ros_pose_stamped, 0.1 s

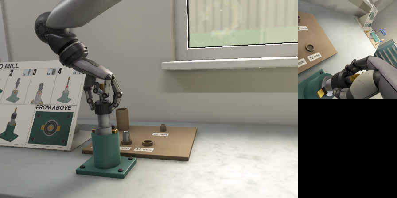R 422 -117 945, 1 1 -100, 7 -100 -1, 31, tips 13 17 105, 20 61 106, 5 61 105, -9 36 47. Base. Camera -113 -314 1051, 97 16 -17, 16 -99 -4
pose: {position: {x: 0.4221, y: -0.1171, z: 0.9452}, orientation: {x: -0.999, y: -0.037, z: -0.004, w: 0.005}}
gripper: {position: 0.0313}
thumb: {thumb_x: 0.0133, thumb_y: 0.0172, thumb_z: 0.1046}
index: {index_x: 0.0203, index_y: 0.0609, index_z: 0.1055}
middle: {middle_x: 0.0048, middle_y: 0.0613, middle_z: 0.1051}
ring: {ring_x: -0.0085, ring_y: 0.0359, ring_z: 0.0474}
base: {forward: 0.0000, left: 0.0000, turn_left: 0.000}

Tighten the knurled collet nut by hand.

pose: {position: {x: 0.4216, y: -0.1154, z: 0.9464}, orientation: {x: -0.999, y: -0.033, z: 0.000, w: 0.000}}
gripper: {position: 0.0162}
thumb: {thumb_x: 0.0143, thumb_y: 0.0282, thumb_z: 0.1016}
index: {index_x: 0.0193, index_y: 0.0529, index_z: 0.1035}
middle: {middle_x: 0.0048, middle_y: 0.0543, middle_z: 0.1031}
ring: {ring_x: -0.0085, ring_y: 0.0356, ring_z: 0.0477}
base: {forward: 0.0001, left: 0.0000, turn_left: 0.000}
